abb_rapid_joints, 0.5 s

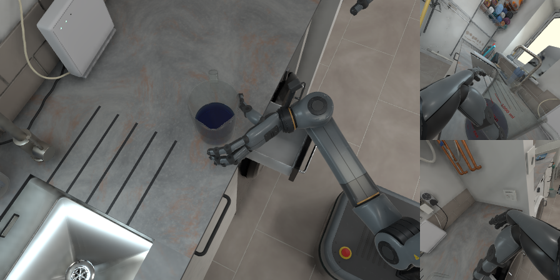R joints -7 128 25 135 -110 54 -14, 501 -194 1163, 69 49 -54, 44 -87 -23, 96, tips 17 -13 122, 29 106 124, 6 107 125, -18 107 121. L joints 18 1 -31 83 -66 -78 161, 654 136 990, 97 4 -25, 4 -100 -1, 96, tips 17 36 107, 32 -130 106, 6 -131 107, -20 -131 104. Torso joints 675. Camera 465 481 1799, 22 -33 -92, -89 -45 -5
T_ROB_R: MoveAbsJ [-6.6,128.4,25.1,135.0,-110.0,54.3,-14.5], vmax, fine, tool0;
T_ROB_R: g_MoveTo 96.0;
T_ROB_R: Set_thumb [16.8,-12.7,121.9];
T_ROB_R: Set_index [29.1,105.9,123.5];
T_ROB_R: Set_middle [5.6,107.0,124.6];
T_ROB_R: Set_ring [-18.0,106.8,121.1];
T_ROB_L: MoveAbsJ [18.1,1.5,-31.3,83.3,-66.1,-78.3,161.3], vmax, fine, tool0;
T_ROB_L: g_MoveTo 96.0;
T_ROB_L: Set_thumb [17.4,36.3,107.1];
T_ROB_L: Set_index [31.8,-129.7,106.1];
T_ROB_L: Set_middle [5.6,-130.7,107.5];
T_ROB_L: Set_ring [-20.5,-130.7,104.0];
Set_torso [675.5];

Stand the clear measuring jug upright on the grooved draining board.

T_ROB_R: MoveAbsJ [-6.6,128.4,25.1,135.0,-110.0,54.2,-14.5], vmax, fine, tool0;
T_ROB_L: MoveAbsJ [19.6,-0.2,-31.0,80.6,-67.3,-80.9,162.5], vmax, fine, tool0;
T_ROB_L: Set_thumb [17.1,37.6,106.1];
T_ROB_L: Set_index [31.8,-129.1,106.6];
T_ROB_L: Set_ring [-20.9,-130.7,103.9];
